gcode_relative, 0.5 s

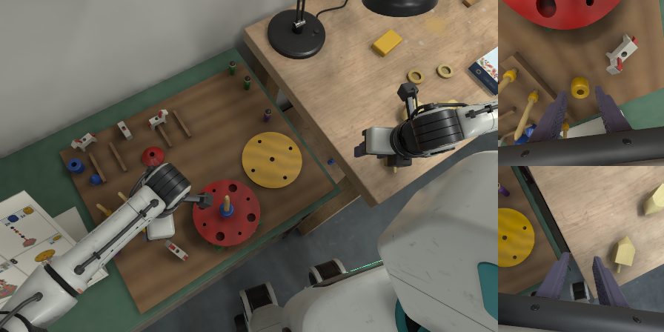R 367 -169 153, 24 -9 -97, -34 -94 0, 42. L 377 360 60, 3 33 -94, -99 10 0, 50. Base. Camera 177 234 871, 31 -17 -94, -31 -95 7

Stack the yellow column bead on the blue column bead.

T2 G91 G1 X0.0 Y0.7 Z-22.2 A-0.4 B-0.2 C0.0 S24.8
